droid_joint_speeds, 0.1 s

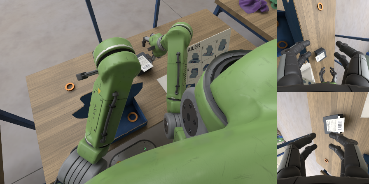R joints 25 -32 70 96 56 -119 -158, 501 -321 1053, 65 0 -76, -76 1 -65, 34, tips 18 -25 146, 18 25 147, -18 25 147, -18 -25 146. L joints -57 -23 93 71 28 -153 -87, 411 -69 1148, 62 4 -79, 79 -11 61, 69, tips 19 42 147, 18 -42 147, -18 -42 147, -18 42 146. Torso joints 726. Base. Camera 86 -32 1553, 40 -22 -89, -48 -88 0

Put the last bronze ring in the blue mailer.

[0.00, -0.08, 0.15, -0.09, -0.02, 0.03, -0.03, 0.73, 0.000, 0.000, 0.000, 0.000, 0.000, 0.000, 0.000, 0.000, 0.000, 0.000, 0.000, 0.000, 0.86, 0.85, -0.52, -0.51, 0.85, -0.38, 0.24, 0.45, 0.000, 0.000, 0.000, 0.000, 0.000, 0.000, 0.000, 0.000, 0.000, 0.000, 0.000, 0.000, -0.010, 0.000, 0.000, 0.00]
